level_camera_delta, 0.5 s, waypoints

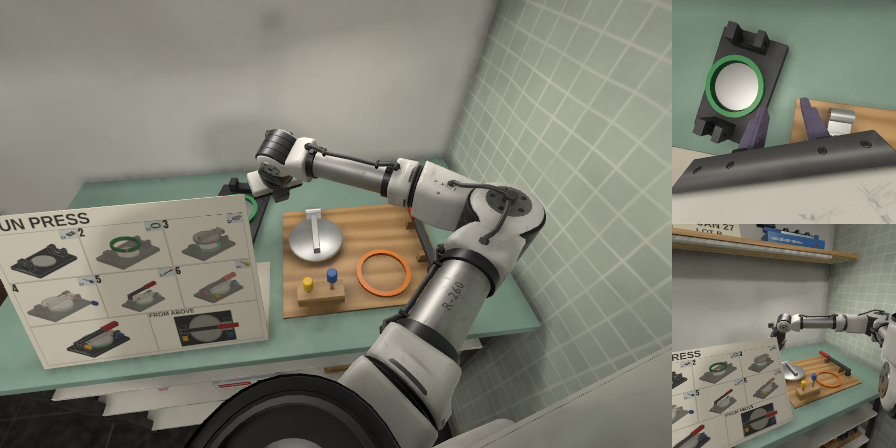R -154 503 541, -24 86 45, 89 2 45, 44. Base. Camera 609, 0 75 66, 100 0 0

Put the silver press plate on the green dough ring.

R592501440490537496500 B500500500
